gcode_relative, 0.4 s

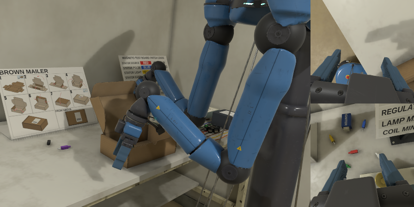R 349 -619 131, 42 -49 -76, -76 -65 -1, 72. L 439 48 82, 34 4 -94, -1 -100 -5, 90. Base. Camera 465 886 467, -14 -96 -23, -99 13 9

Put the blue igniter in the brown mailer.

T1 G91 G1 X84.3 Y-55.6 Z-38.3 A8.5 B7.3 C-2.5 S71.8
